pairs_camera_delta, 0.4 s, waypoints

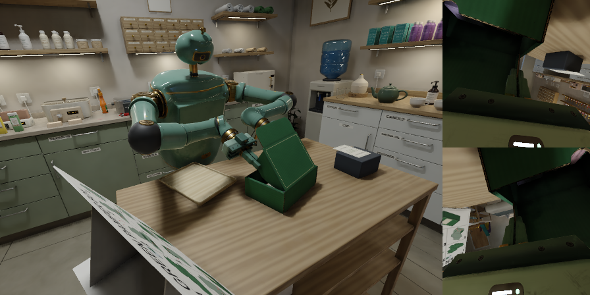R 119 55 672, 61 63 -48, 77 -33 55, 2. L 263 -3 791, 66 61 -43, 69 -27 67, 2. Camera 444, -5 -92 -38

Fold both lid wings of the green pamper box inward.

R: position x=-5 y=+24 z=+20 rotation rx=-10.5 ry=+3.6 rz=-7.7 grip=-2 | L: position x=-10 y=+21 z=+16 rotation rx=-10.4 ry=+5.0 rz=-8.1 grip=-2
